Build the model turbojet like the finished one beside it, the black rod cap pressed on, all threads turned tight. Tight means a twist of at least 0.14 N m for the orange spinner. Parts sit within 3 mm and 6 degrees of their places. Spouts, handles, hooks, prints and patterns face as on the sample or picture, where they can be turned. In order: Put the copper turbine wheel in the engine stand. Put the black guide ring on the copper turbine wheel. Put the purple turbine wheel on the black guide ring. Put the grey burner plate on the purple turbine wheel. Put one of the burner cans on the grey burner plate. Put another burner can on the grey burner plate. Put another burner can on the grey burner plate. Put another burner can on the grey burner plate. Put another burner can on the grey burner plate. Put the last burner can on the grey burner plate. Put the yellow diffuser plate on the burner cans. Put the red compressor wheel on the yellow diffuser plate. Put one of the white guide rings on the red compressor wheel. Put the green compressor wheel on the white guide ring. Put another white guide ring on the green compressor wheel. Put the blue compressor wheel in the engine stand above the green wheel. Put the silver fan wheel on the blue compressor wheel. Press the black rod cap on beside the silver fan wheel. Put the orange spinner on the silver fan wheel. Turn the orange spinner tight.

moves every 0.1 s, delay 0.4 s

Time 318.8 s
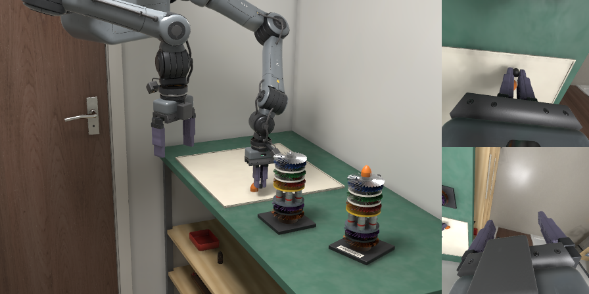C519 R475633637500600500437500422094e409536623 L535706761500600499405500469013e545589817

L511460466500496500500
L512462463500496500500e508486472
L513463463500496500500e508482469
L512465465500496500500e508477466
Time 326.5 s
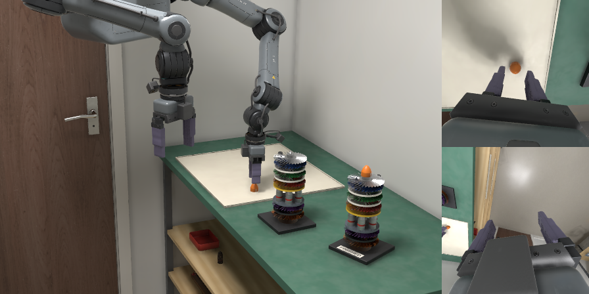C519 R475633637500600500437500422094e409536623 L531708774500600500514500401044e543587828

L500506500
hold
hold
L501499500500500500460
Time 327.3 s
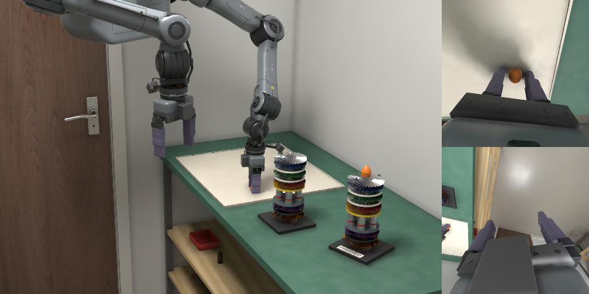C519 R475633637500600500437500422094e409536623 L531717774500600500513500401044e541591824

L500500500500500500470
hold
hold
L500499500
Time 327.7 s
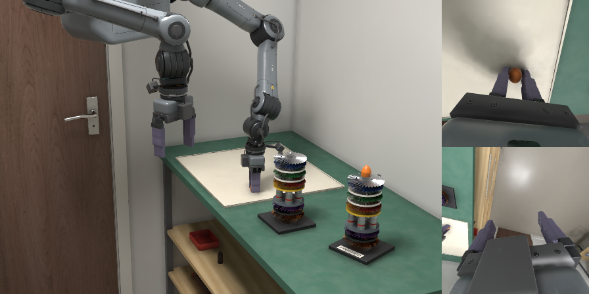C519 R475633637500600500437500422094e409536623 L531717773500600500513500401026e541591824

L501492499500499500500
L502483497500497500500e505490502
L504476490500492500500
L507471482500487500500
L508467478500484500500
L509465476500482500500
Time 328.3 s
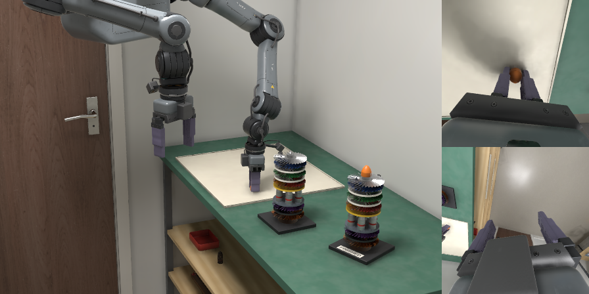C519 R475633637500600500437500422094e409536623 L531715773500600500514500401026e542591825

L509464475501481500500
L509464474501481500500
L509464474500481500500
L509464476500481500500
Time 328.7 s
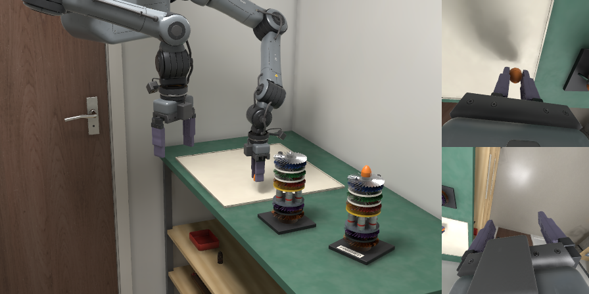C519 R475633637500600500437500422094e409536623 L534703767500600499531499405026e544586825

L509464475500482500500e509489483
L509464475500482500500e510486480
L509464475500481501500e511481478
L509466475500481501500e512474475
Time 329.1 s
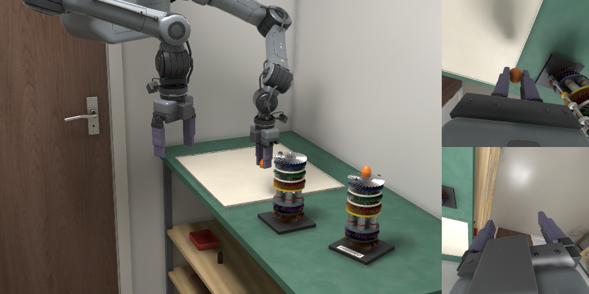C519 R475633637500600500437500422094e409536623 L538687756501600500557500418026e547583821

L510467474500481500500e512468472
L510468473500481500500e510467471
L510471472500481500500e507469470
L511476471500482500500e504472469
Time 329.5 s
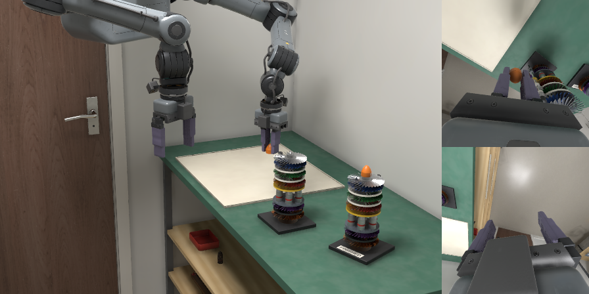C519 R475633637500600500437500422094e409536623 L542671745500600500578499437026e551576813

L513483467500482500500e501478467
L513491465500482501500e498484465
L512499467500484500500e495492466
L511505472500487499500e494499471
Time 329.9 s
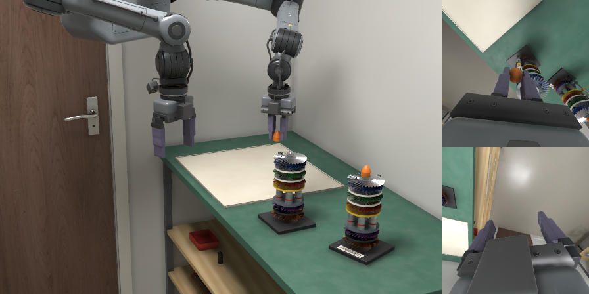C519 R475633637500600500437500422094e409536623 L547657733500600500593499463026e556562800

L506512482500492500500
L502514492500497500500
L501510498
hold
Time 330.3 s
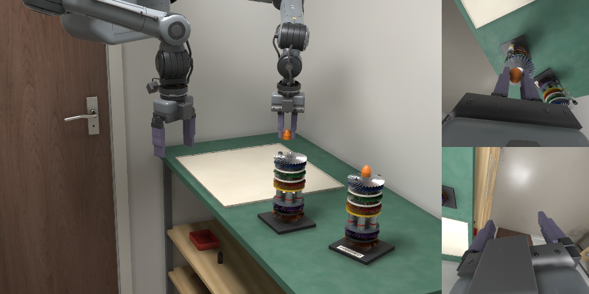C519 R475633637500600500437500422094e409536623 L552652718500600500599500488026e555555785

L500500500499500500500
hold
hold
hold
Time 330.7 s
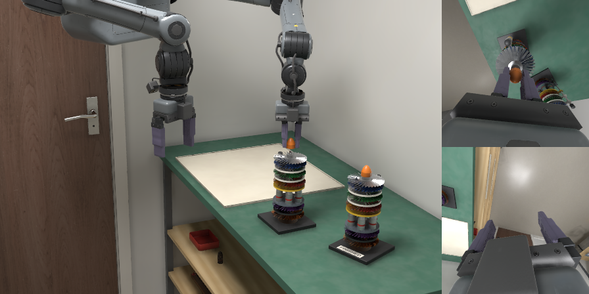C519 R475633637500600500437500422094e409536623 L554657713500600500600500496026e554558780

L500502500
L500505500
L500506500
L500505500
L500505500
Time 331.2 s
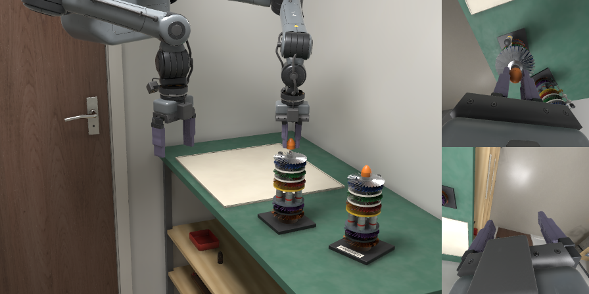C519 R475633637500600500437500422094e409536623 L554657713500600500600500496026e554558780

L500505500
L500503500
L500502500
hold
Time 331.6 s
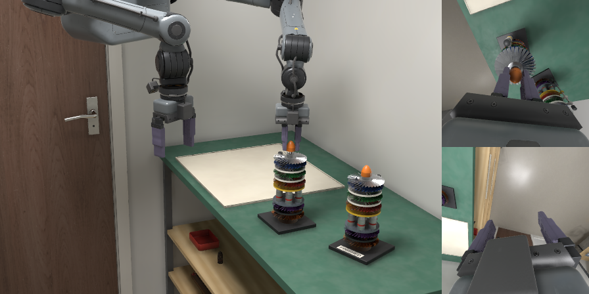C519 R475633637500600500437500422094e409536623 L554659713500600500600500496026e554559780

hold
L500502500500522500500
L500502500500544500500
L500502500500552500500e500488493
L500502500500552500500
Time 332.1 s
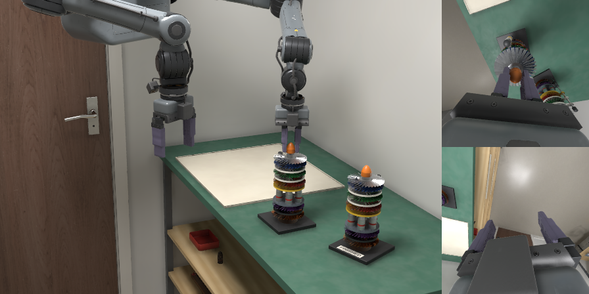C519 R475633637500600500437500422094e409536623 L554660713500600500600500496026e553560780

L500502500500553499500
L500502500500553499500e498485493
L500502500500553500500
L500502500500553500500
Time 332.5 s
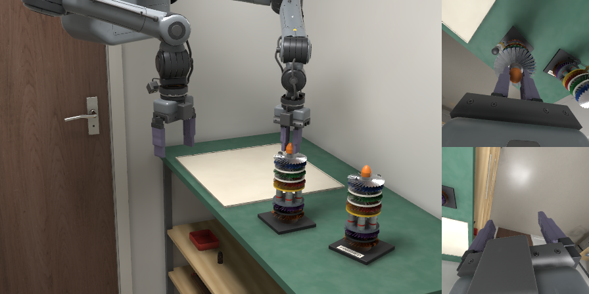C519 R475633637500600500437500422094e409536623 L554660713500600500579500439026e553556778

L500502500500553499500
L500502500500553499500
L500502500500552500500e499494495
L500502500500552500500e500500499
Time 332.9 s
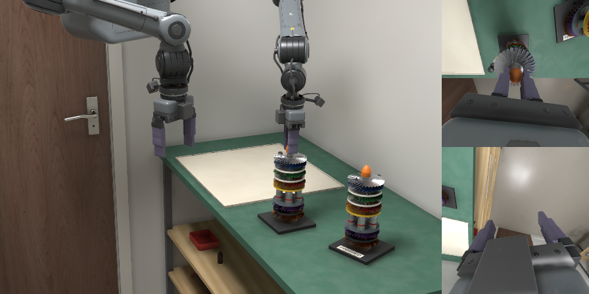C519 R475633637500600500437500422094e409536623 L554660713500600500511500401026e553550775

L500502500500553500500
L500502500500553500500e500501499
L500502500500552500500e501502500
Re500500500 L500502500500552500500e500501500
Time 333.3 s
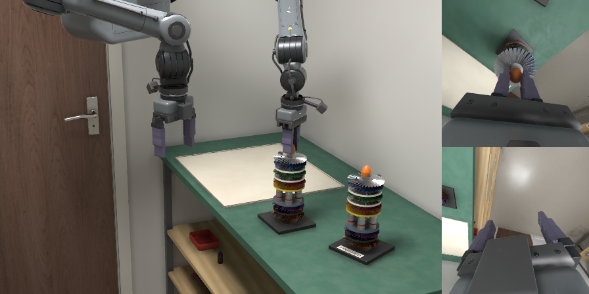C519 R475633637500600500437500422094e409536623 L554660713500600500437500422026e552546773

L500502500500553500500e501504501
L500502500500553500500e501502500
L500502500500552500500e500501499
L500502500500552500500e500501499
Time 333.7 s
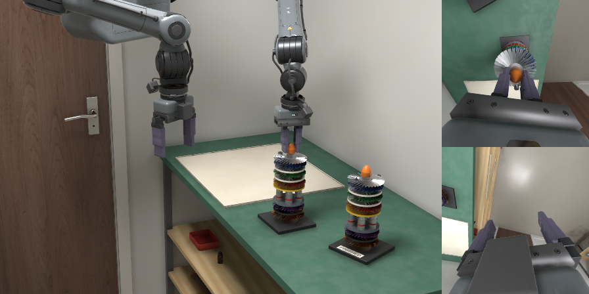C519 R475633637500600500437500422094e409536623 L554660713500600500400500491026e552546772

L500502500500553500500e500499498
L500502500500549500500
L500502500500530500500
L500502500500511500500
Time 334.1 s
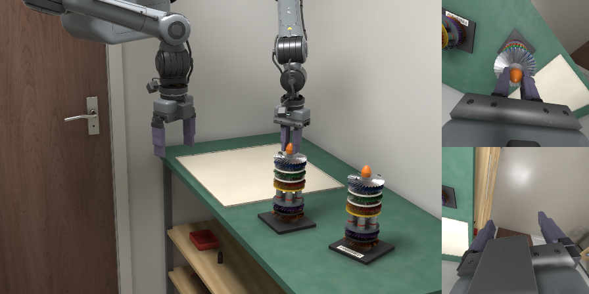C519 R475633637500600500437500422094e409536623 L554660713500600500424500565026e552546772

hold
hold
L500500500500500500500
hold
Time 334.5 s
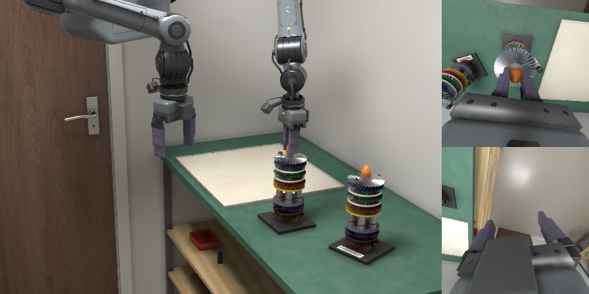C519 R475633637500600500437500422094e409536623 L554660713500600500471500596026e551544771

hold
hold
L500500500500500500510
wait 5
L500500500500498500500
L500501500500481500500
